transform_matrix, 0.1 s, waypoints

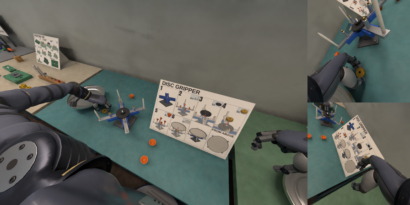R 380 -199 246, 0 0 -100, 70 71 0, 46, tips 15 16 124, 24 77 126, 6 77 125, -10 40 66, -22 39 59. L 358 568 19, 0 0 -100, -64 77 0, 29, tips 15 -25 124, 24 -69 125, 6 -68 126, -10 -40 59, -21 -40 53. Base. Head 30 46. Camera 120 40 584, 60 35 -72, 50 -87 0
right matrix: -0.710 0.704 0.005 0.380 0.704 0.710 0.001 -0.199 -0.002 0.004 -1.000 0.246; gripper: 0.046; thumb: 0.015 0.016 0.124; index: 0.024 0.077 0.126; middle: 0.006 0.077 0.125; ring: -0.010 0.040 0.066; little: -0.022 0.039 0.059
left matrix: -0.768 -0.640 0.000 0.358 -0.640 0.768 0.003 0.568 -0.002 0.002 -1.000 0.019; gripper: 0.029; thumb: 0.015 -0.025 0.124; index: 0.024 -0.069 0.125; middle: 0.006 -0.068 0.126; ring: -0.010 -0.040 0.059; little: -0.021 -0.040 0.053
base: 0.000 0.000 0.000
head: 0.523 0.803

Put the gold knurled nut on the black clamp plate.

right matrix: -0.710 0.704 0.005 0.381 0.704 0.710 0.001 -0.199 -0.002 0.004 -1.000 0.246; thumb: 0.015 0.017 0.124; little: -0.021 0.039 0.059
left matrix: -0.765 -0.644 -0.004 0.358 -0.644 0.765 -0.003 0.568 0.005 0.001 -1.000 0.047; gripper: 0.014; thumb: 0.016 -0.038 0.121; index: 0.023 -0.063 0.124; middle: 0.006 -0.061 0.123; ring: -0.010 -0.042 0.056; little: -0.022 -0.041 0.052
head: 0.521 0.802
